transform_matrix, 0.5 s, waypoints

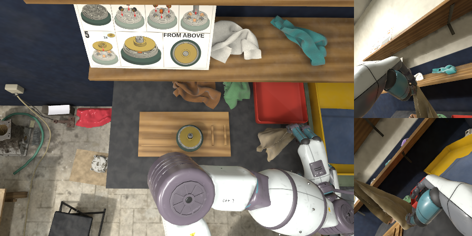R 629 -114 164, 32 93 -16, 95 -32 1, 49, tips 21 23 153, 30 93 154, 5 93 154. L 684 47 443, 70 20 -68, -54 -47 -70, 0, tips 21 -53 151, 30 -69 154, 6 -67 152. Base. Camera 458 383 1209, 25 5 -97, 19 -98 0
right matrix: 0.044 0.947 0.318 0.629 0.155 -0.321 0.934 -0.114 0.987 0.009 -0.161 0.164; gripper: 0.049; thumb: 0.021 0.023 0.153; index: 0.030 0.093 0.154; middle: 0.005 0.093 0.154
left matrix: 0.455 -0.545 0.704 0.684 -0.863 -0.466 0.197 0.047 0.221 -0.697 -0.682 0.443; gripper: 0.000; thumb: 0.021 -0.053 0.151; index: 0.030 -0.069 0.154; middle: 0.006 -0.067 0.152
base: 0.000 0.000 0.000

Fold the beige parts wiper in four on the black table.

right matrix: 0.043 0.947 0.318 0.629 0.155 -0.321 0.934 -0.113 0.987 0.009 -0.161 0.165; middle: 0.006 0.093 0.154
left matrix: 0.455 -0.545 0.704 0.685 -0.862 -0.467 0.196 0.048 0.222 -0.697 -0.682 0.443; thumb: 0.023 -0.065 0.146; index: 0.029 -0.058 0.149; middle: 0.006 -0.066 0.151
